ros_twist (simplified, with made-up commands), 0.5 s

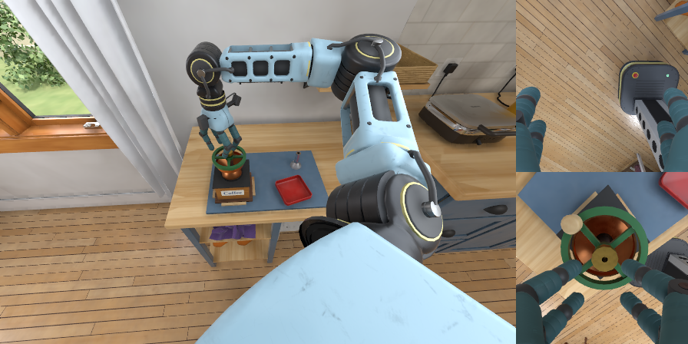R 462 -270 1018, 0 0 -100, -99 -14 0, 36, tips 19 -26 131, 19 26 131, -19 26 131, -19 -26 131. L 328 373 1045, 0 0 -100, 0 -100 0, 112, tips 19 66 131, 19 -66 131, -19 -66 131, -19 66 131. Base. Head -46 50. Camera 106 -55 1378, 45 -46 -76, -72 -70 0

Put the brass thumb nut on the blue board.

right_twist: {linear: {x: -0.001, y: 0.001, z: -0.039}, angular: {x: 0.00, y: 0.00, z: -0.05}}
right_gripper: {position: 0.036}
right_thumb: {thumb_x: 0.000, thumb_y: 0.000, thumb_z: 0.000}
right_index: {index_x: 0.000, index_y: 0.000, index_z: 0.000}
right_middle: {middle_x: 0.000, middle_y: 0.000, middle_z: 0.000}
right_ring: {ring_x: 0.000, ring_y: 0.000, ring_z: 0.000}
left_twist: {linear: {x: 0.000, y: 0.000, z: 0.000}, angular: {x: 0.00, y: 0.00, z: 0.00}}
left_gripper: {position: 0.112}
left_thumb: {thumb_x: 0.000, thumb_y: 0.000, thumb_z: 0.000}
left_index: {index_x: 0.000, index_y: 0.000, index_z: 0.000}
left_middle: {middle_x: 0.000, middle_y: 0.000, middle_z: 0.000}
left_ring: {ring_x: 0.000, ring_y: 0.000, ring_z: 0.000}
cmd_vel: {linear: {x: 0.000, y: 0.000}, angular: {z: 0.000}}
head: {pan: 0.00, tilt: 0.00}
